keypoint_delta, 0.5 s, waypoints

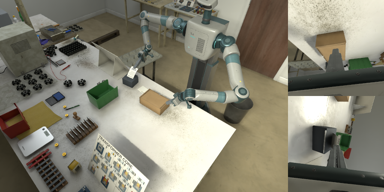R -96 1097 1495, -52 39 -76, -22 -92 -32, 0. L 183 1093 1014, -49 77 41, -64 0 -77, 0. Base. Camera 2015, 0 71 71, 100 1 0

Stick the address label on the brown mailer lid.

R516457403505511506506521507 L499501499498499497504499504 B500500500
